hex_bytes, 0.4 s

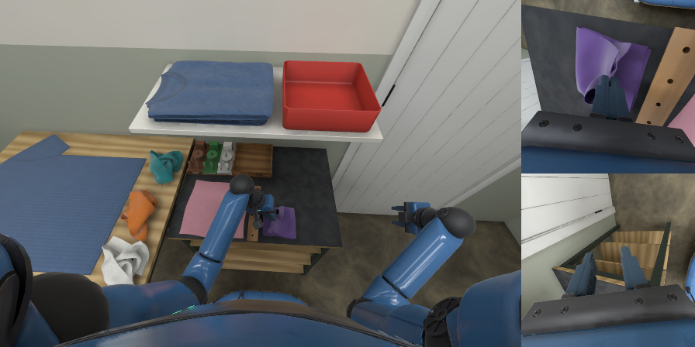R 480 684 307, 3 88 48, -4 48 -88, 38. L 43 736 326, 44 89 -4, -89 45 8, 2. Head 3 54. Camera 794, 0 81 58, 100 0 0

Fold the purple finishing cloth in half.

8008008008008008009737F891D85B9198007F5F6E800800
